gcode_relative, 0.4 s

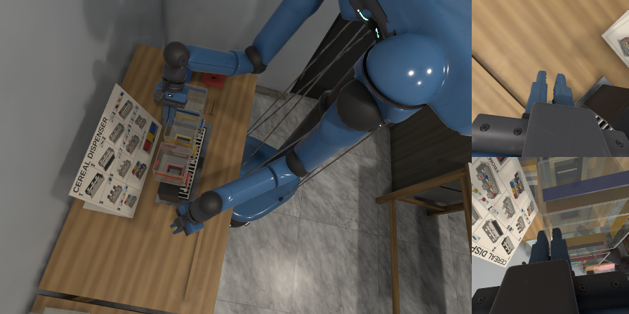R 497 58 322, 12 49 -86, -97 25 0, 8. L 468 384 143, 46 20 -87, 40 -92 0, 14. Base. Camera 450 506 1179, -19 -35 -92, -98 6 18

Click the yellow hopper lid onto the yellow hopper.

T1 G91 G1 X0.0 Y0.0 Z0.0 A0.0 B0.0 C0.0 S41.5
